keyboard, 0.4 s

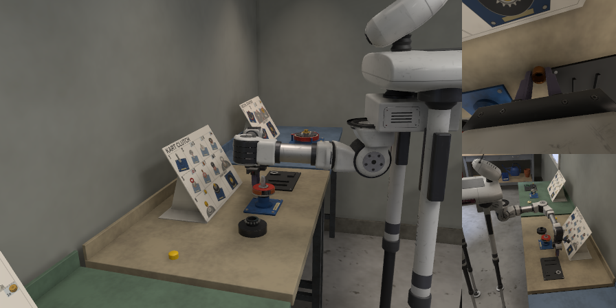R 80 564 1523, 1 100 1, 32 -1 95, 26. Base. Camera 584, -1 26 96, 100 4 0

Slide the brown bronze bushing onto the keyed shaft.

> d3 r51 s34 x10
